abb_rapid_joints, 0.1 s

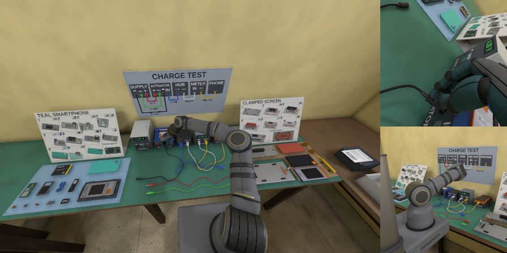R joints -157 -72 -109 78 -39 48 -56, 520 251 52, 5 0 -100, -1 100 0, 0, tips 13 40 102, 21 38 103, 8 45 104. Torso joints 514. Base. Head -6 44. Camera 20 150 690, 72 -7 -69, -10 -99 0
MoveAbsJ [-157.3,-72.1,-109.5,78.3,-38.5,48.4,-56.2], vmax, fine, tool0;
g_MoveTo 0.0;
Set_thumb [12.9,39.8,102.0];
Set_index [21.1,38.2,102.8];
Set_middle [7.7,45.2,103.8];
Set_torso [513.6];
Set_base [0.0,0.0,0.0];
Set_head [-5.8,44.1];

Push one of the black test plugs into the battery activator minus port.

MoveAbsJ [-157.5,-72.5,-109.6,78.1,-38.7,48.3,-56.4], vmax, fine, tool0;
Set_thumb [14.7,53.8,94.6];
Set_index [17.5,34.5,100.9];
Set_middle [4.7,37.4,99.9];
